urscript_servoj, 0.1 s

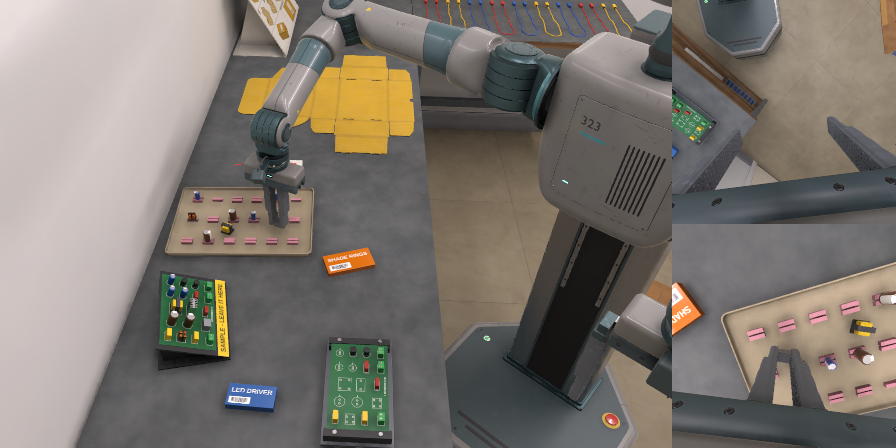R joints 95 94 -116 111 -98 71 0, 385 -598 42, 0 0 -100, 32 -95 0, 18. L joints 115 43 -95 105 111 -97 63, 559 225 362, 0 0 -100, 0 100 0, 128. Torso joints 698. Base. Camera 1044 204 992, -53 -50 -68, -69 73 1
servoj([1.6647, 1.6360, -2.0305, 1.9399, -1.7139, 1.2309, 0.0001]) # right
rq_move(219) # right
servoj([2.0044, 0.7524, -1.6586, 1.8383, 1.9313, -1.6890, 1.0937]) # left
rq_move(0) # left
set_torso([0.698])
set_base([0.000, 0.000, 0.0000])

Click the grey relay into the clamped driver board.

servoj([1.7970, 1.6568, -2.0078, 1.9922, -1.6750, 1.3849, -0.0241]) # right
rq_move(255) # right
set_base([0.000, 0.000, 0.0002])
